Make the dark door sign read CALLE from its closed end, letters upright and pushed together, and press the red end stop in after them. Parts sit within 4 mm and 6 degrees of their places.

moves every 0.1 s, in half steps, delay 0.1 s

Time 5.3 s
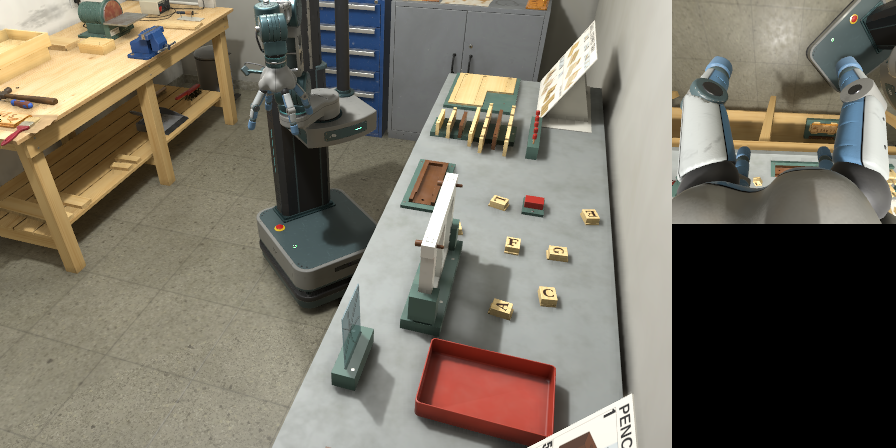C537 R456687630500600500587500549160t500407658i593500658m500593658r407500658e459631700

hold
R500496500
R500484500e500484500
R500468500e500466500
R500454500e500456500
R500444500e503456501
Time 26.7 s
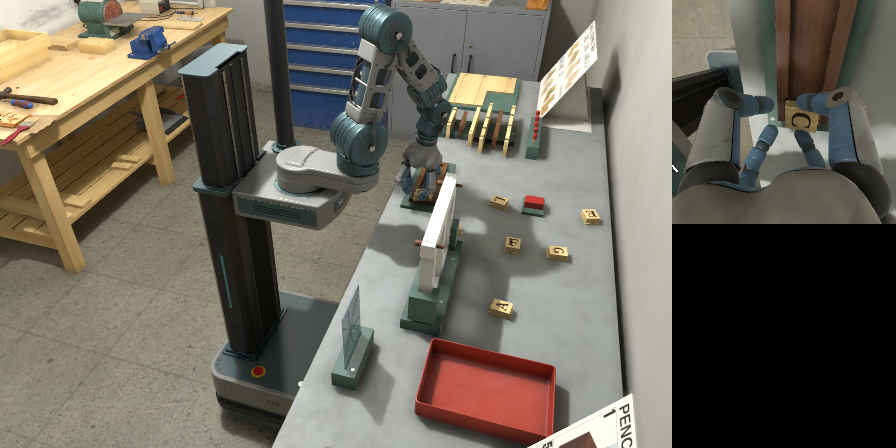C537 R554731596485599504544511411047t500469655i535500657m500535657r475500654e529607572

R505508497506500515500
R505508497504500511500e529516491
R504504498
R501502497501500502500
hold
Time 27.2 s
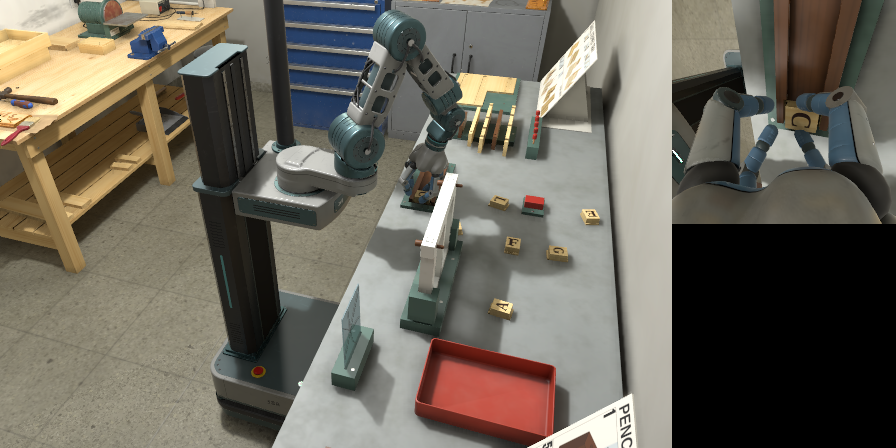C537 R555732595475596508543518412047t500469655i535500657m500535657r475500654e535610571

hold
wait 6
Rr499500501
Rt500496500i495500498m500495498r494500501
R498500501t500490502i504500500m500504500r486500503
Rt500487502i509500501m500509501r482500503
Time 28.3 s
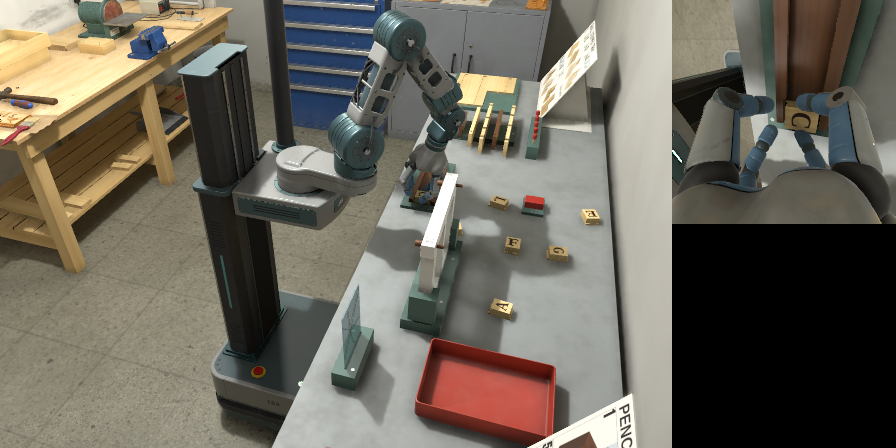C537 R554732595475596508543518411050t500467655i536500657m500536657r472500654e535610571

Ri510500501m500509501
Rm500508501
Ri503500500m500503500
hold
R500498500503500501500
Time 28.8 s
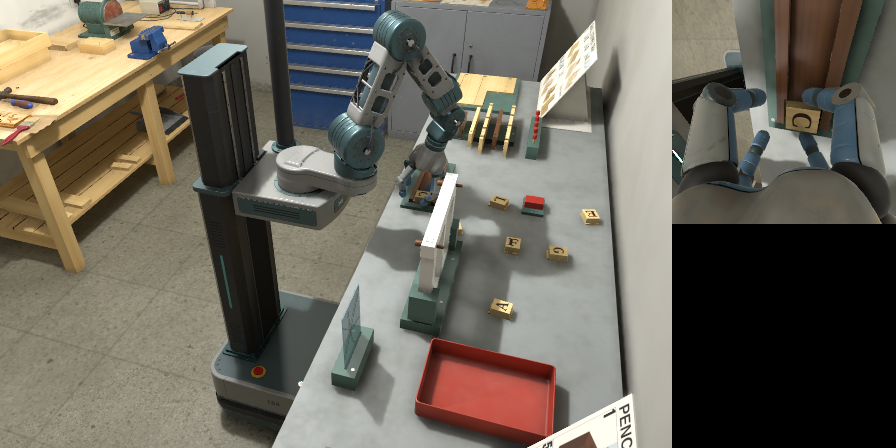C537 R554732596475596508543518412070t500456657i545500657m500545658r456500657e535610571

R499496498510500497500
R495494496519502494500
R490492494527502492500
R490492494534500491500e476500440
R491492496534500491500e478506439
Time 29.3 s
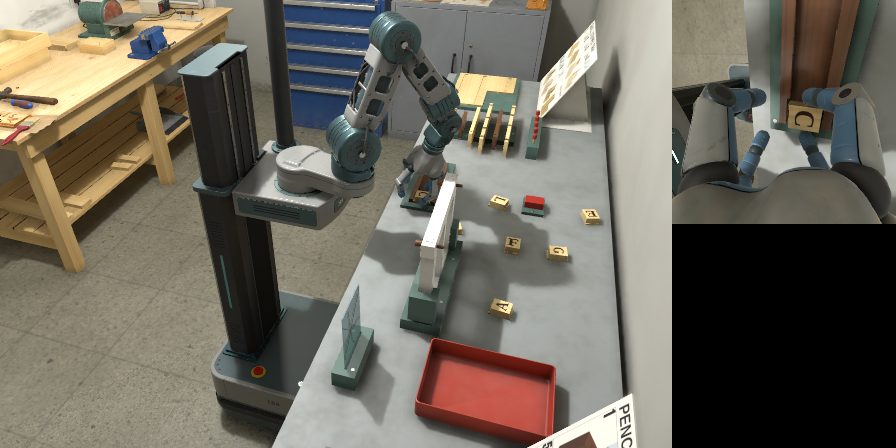C537 R553731595479595523543530415070t500456657i545500657m500545658r456500657e532609565

R493492499529502491500e484508450
R501494515518502495500e494508476
R512498534508500498500e509508504
R519500556e519508526
R524500569
